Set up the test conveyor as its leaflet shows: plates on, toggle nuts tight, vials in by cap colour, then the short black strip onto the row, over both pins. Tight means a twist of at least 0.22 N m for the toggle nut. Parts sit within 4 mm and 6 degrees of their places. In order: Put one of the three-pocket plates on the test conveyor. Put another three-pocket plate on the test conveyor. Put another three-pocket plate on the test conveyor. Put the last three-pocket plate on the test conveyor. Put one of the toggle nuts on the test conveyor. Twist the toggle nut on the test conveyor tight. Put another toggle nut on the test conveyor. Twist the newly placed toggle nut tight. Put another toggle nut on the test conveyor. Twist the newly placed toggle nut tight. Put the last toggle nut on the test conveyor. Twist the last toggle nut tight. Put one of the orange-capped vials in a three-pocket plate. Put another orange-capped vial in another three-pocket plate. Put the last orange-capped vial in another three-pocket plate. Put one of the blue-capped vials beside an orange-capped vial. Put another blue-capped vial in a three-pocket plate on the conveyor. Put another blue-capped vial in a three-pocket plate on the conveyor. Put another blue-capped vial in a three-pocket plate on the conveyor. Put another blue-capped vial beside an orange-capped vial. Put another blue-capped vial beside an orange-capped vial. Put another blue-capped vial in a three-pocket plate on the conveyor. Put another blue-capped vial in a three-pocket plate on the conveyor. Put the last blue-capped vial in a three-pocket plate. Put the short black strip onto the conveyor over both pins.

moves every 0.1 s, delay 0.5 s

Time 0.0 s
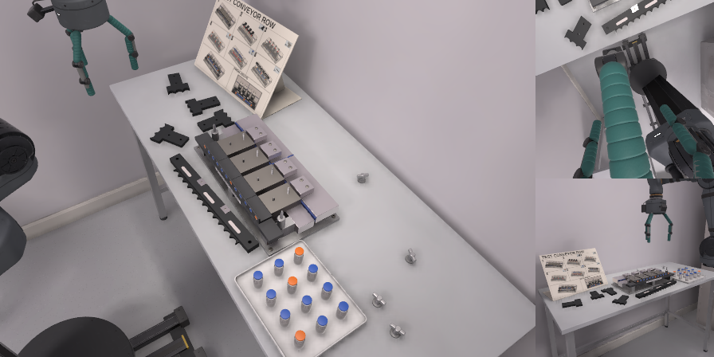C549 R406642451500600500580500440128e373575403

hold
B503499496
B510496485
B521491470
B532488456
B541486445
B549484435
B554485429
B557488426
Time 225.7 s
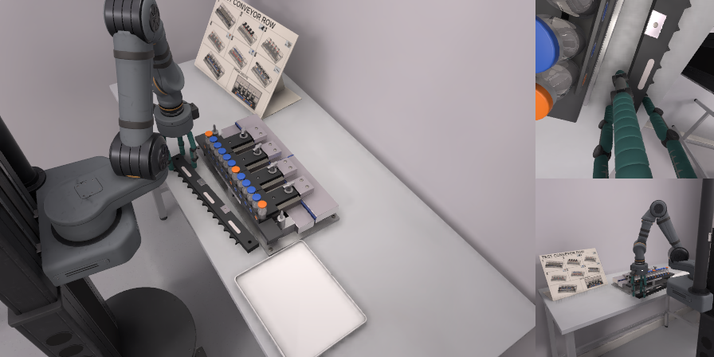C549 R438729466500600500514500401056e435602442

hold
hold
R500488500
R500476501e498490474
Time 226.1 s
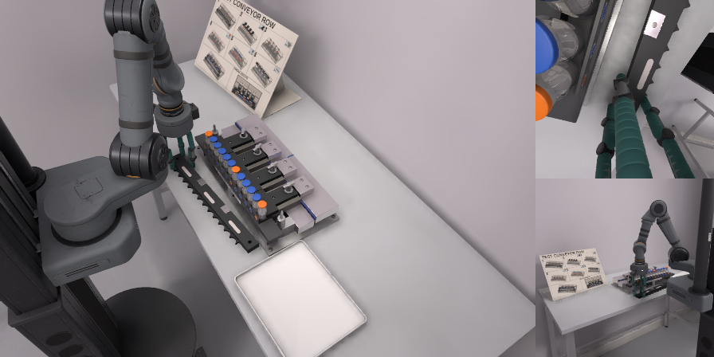C549 R438729466500600500514500401052e435602442

R500463498498500499500e498489464
R500455499e497489463
R500457500498500499500e497491468
R500465500
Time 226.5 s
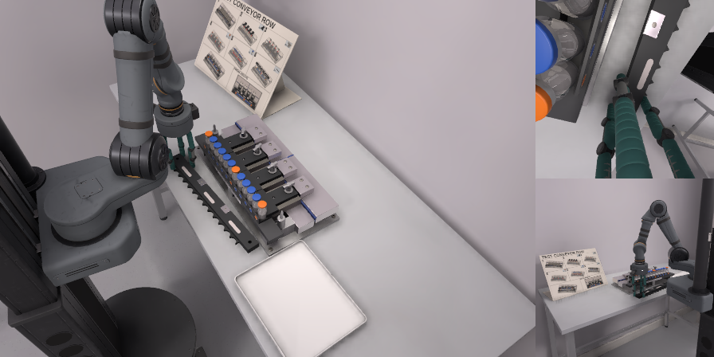C549 R438727466499600501514501401052e435601439

R500480500
R500493500
hold
R500500500497500498500
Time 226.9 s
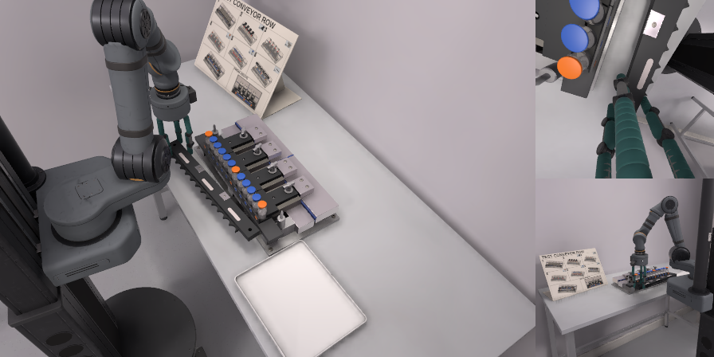C549 R438710466500600500514500401052e434596424

hold
hold
R500499499498500498500
hold
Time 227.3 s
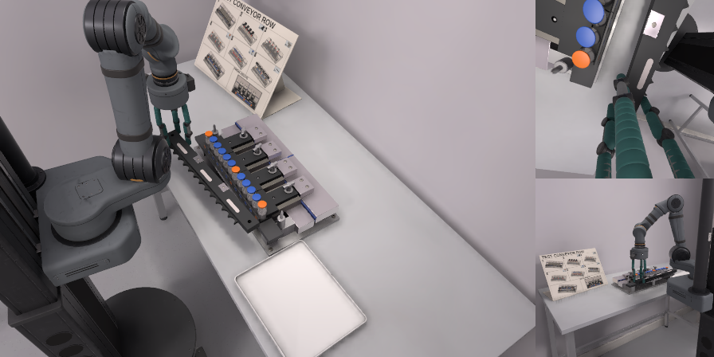C549 R438705466500600500514500401052e433595419

R504491501
R512478505498501499500
R526471512498503499500
R541474520498505500500
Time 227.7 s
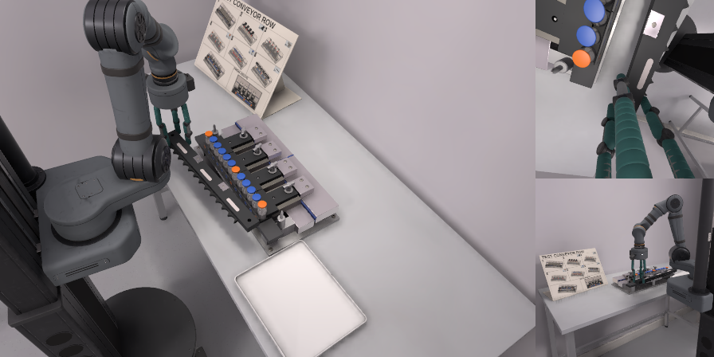C549 R438705466501600499514499401052e433595420

R550483524499506500500
R550493523500505499500
R541501519500504498500
R530507513499503498500
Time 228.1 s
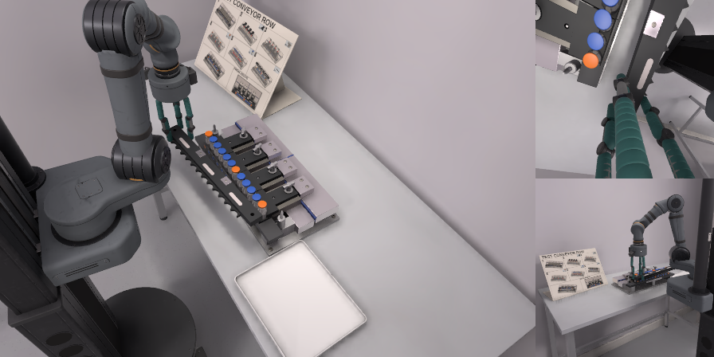C549 R443697468501600498512498401052e434595419

R517508508
R507505503
hold
hold
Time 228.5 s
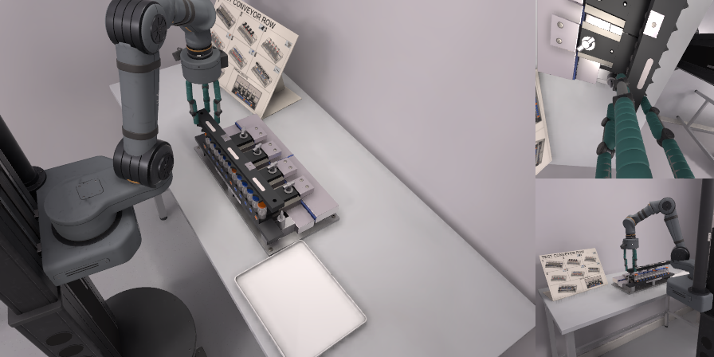C549 R463693478499600498505498400052e443599429

R499499500498501499500
hold
hold
hold
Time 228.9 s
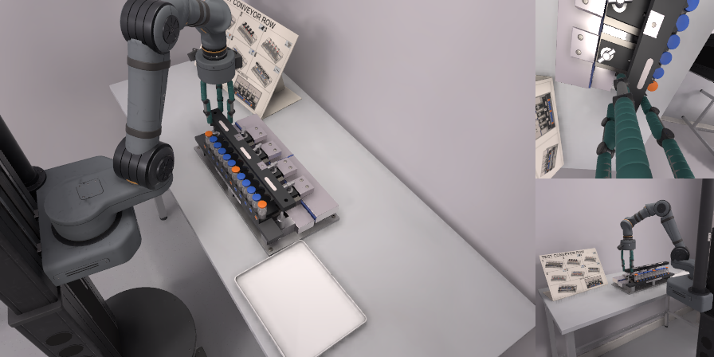C549 R468696480500600498503498400052e446600431

hold
R499499499
hold
R499498499
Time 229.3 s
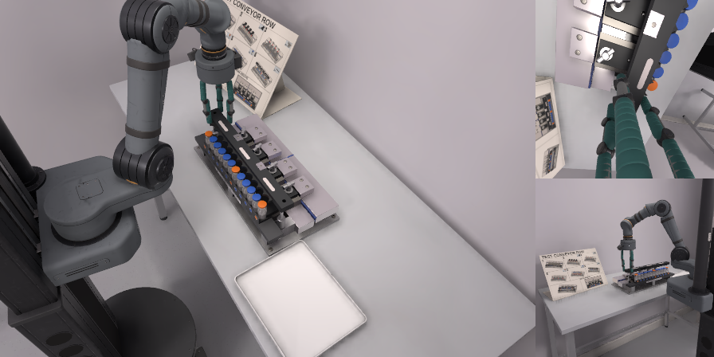C549 R467696480500600498502498400052e446600432

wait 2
R499504499497499499500
R499508498497499498500
R499509498
R499507498
R499505498
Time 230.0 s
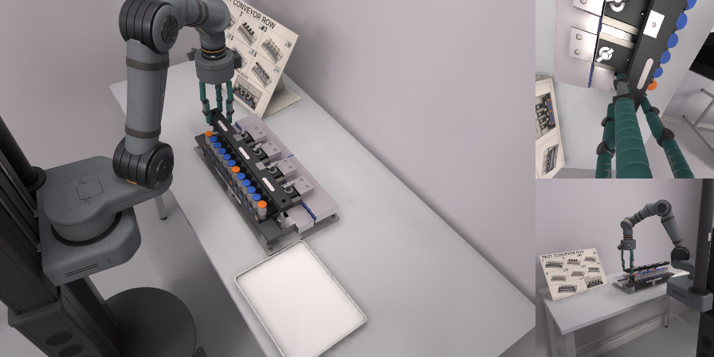C549 R467695480500600498502498400052e445600431

R498505498
R499506498
R499507498
R500508499
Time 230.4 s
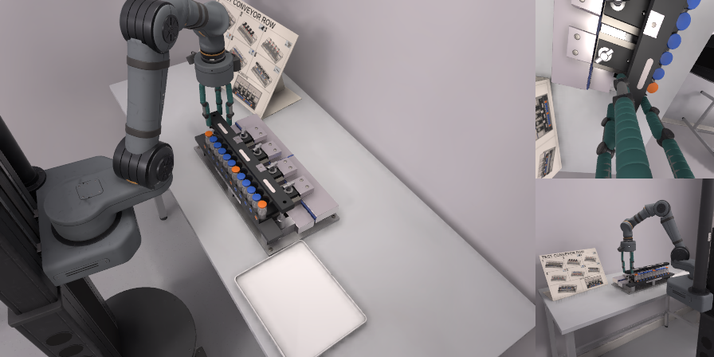C549 R467699480501600498503498400052e445601432

R500507500
R500504499
R500501499
hold
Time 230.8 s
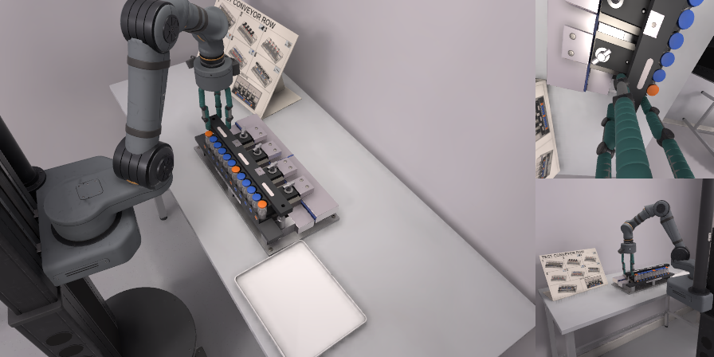C549 R466702479501600498503498400052e446601433

hold
hold
hold
R501499499
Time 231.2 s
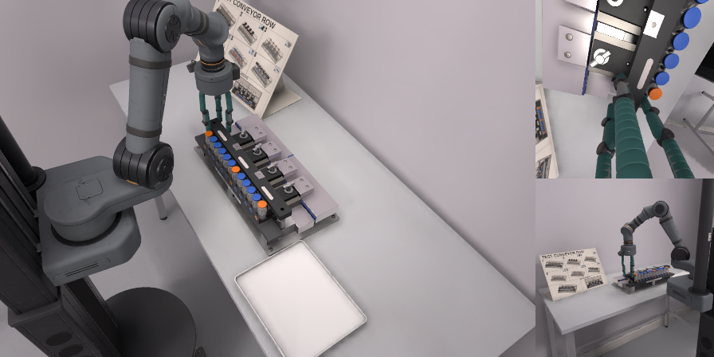C549 R466705479501600497503497400052e446602434

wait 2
R501503499
R501507499
R500508499
R500506499
R500505499
R500504499
